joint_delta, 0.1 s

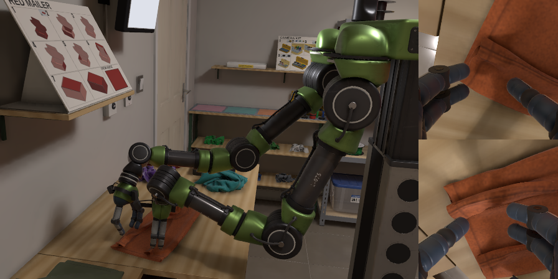R joints -20 41 56 31 -72 131, 681 58 63, -6 1 -100, -39 -92 1, 37, tips 0 -28 146, 12 26 146, -12 26 147. L joints -6 13 100 38 -91 113, 569 101 60, 11 -2 -99, 20 -98 4, 37, tips 0 27 146, 12 -26 147, -12 -26 147. Torso joints 582. Base. Camera 266 1129 678, 14 -95 -27, -99 -16 4

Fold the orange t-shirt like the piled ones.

R490540409516538453500t500500500i500500500m500500500 L500506477509499465500t500500500i500500500m500500500 B500500500
